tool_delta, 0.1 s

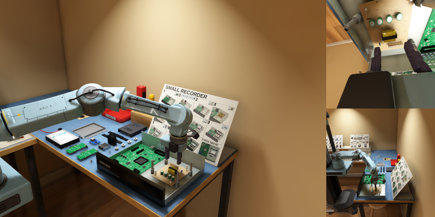R 68 578 897, 1 100 0, -78 1 63, 48. Base. Camera 656, 1 37 93, 100 -2 0

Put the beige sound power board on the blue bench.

R501501532500500501500
